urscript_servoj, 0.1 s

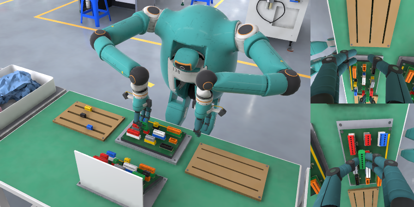R joints 93 40 -77 89 92 -86 -112, 475 -59 102, -7 0 -100, -100 0 7, 9, tips 0 -14 145, 12 13 146, -12 13 147. L joints 78 58 -57 105 -92 98 60, 448 188 137, -6 1 -100, 100 -4 -6, 25, tips 0 22 145, 12 -21 146, -12 -21 147. Torso joints 468. Base. Camera 1302 399 880, -73 -35 -58, -44 90 2
servoj([1.6289, 0.6951, -1.3360, 1.5503, 1.6045, -1.5017, -1.9504]) # right
rq_move(236) # right
set_thumb([0.000, -0.014, 0.145]) # right
set_index([0.012, 0.013, 0.146]) # right
set_middle([-0.012, 0.013, 0.147]) # right
servoj([1.3667, 1.0197, -0.9916, 1.8331, -1.6017, 1.7084, 1.0437]) # left
rq_move(204) # left
set_thumb([0.000, 0.022, 0.145]) # left
set_index([0.012, -0.021, 0.146]) # left
set_middle([-0.012, -0.021, 0.147]) # left
set_torso([0.468])
set_base([0.000, 0.000, 0.0000])

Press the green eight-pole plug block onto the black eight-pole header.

servoj([1.6621, 0.5387, -1.3281, 1.3877, 1.5968, -1.5135, -1.9533]) # right
rq_move(255) # right
set_thumb([0.000, 0.002, 0.138]) # right
set_index([0.012, 0.000, 0.141]) # right
set_middle([-0.012, -0.001, 0.141]) # right
servoj([1.3342, 1.1006, -0.9689, 1.8814, -1.5770, 1.7049, 1.0114]) # left
set_index([0.012, -0.020, 0.146]) # left
set_middle([-0.012, -0.021, 0.146]) # left
